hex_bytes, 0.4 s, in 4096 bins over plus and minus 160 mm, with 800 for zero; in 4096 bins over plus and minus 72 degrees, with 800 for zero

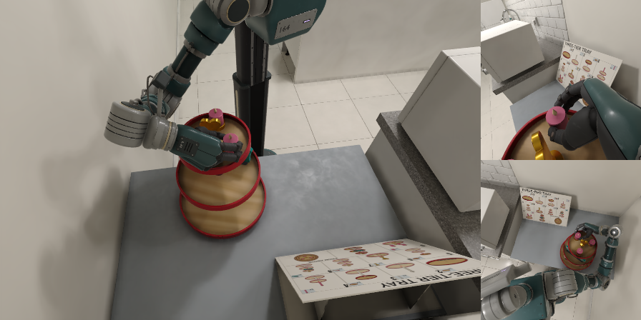R -38 464 380, 51 65 56, 74 0 -67, 31, tips 16 23 124, 24 69 125, 6 69 125, -10 43 56, -22 42 51. Base. Camera 1579, -2 81 58, 100 3 0

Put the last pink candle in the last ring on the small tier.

7DE7FF82280780A80AD50800800800800800800800800800800800800800800800800800800
